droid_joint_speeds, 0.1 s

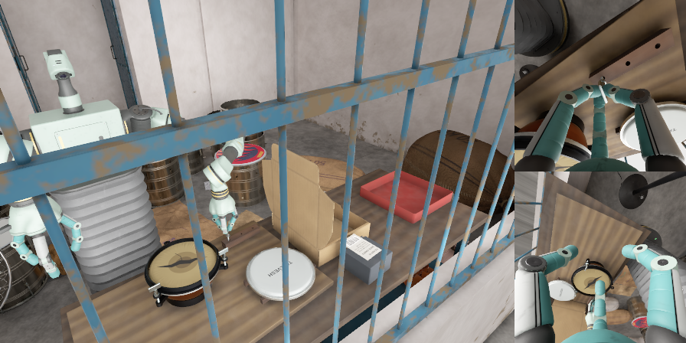R joints 109 20 -98 60 -116 121 5, 611 -162 366, 0 0 -100, -99 11 0, 74, tips 0 -45 146, 39 22 147, -39 22 147. L joints 64 58 -76 109 -140 107 105, 443 330 98, -1 3 -100, 1 100 3, 0, tips 0 12 146, 5 -2 145, -4 -4 146. Torso joints 385. Base. Camera 1303 -79 822, -74 49 -46, 57 82 -6

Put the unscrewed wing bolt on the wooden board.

[0.00, 0.00, 0.00, 0.00, 0.00, 0.00, 0.00, 0.48, 0.000, 0.000, 0.000, 0.000, 0.000, 0.000, 0.000, 0.000, 0.000, -0.05, -0.01, 0.00, -0.03, -0.02, -0.05, 0.01, 0.87, 0.000, 0.000, 0.000, 0.000, 0.000, 0.000, 0.000, 0.000, 0.000, 0.000, 0.000, 0.000, 0.00]
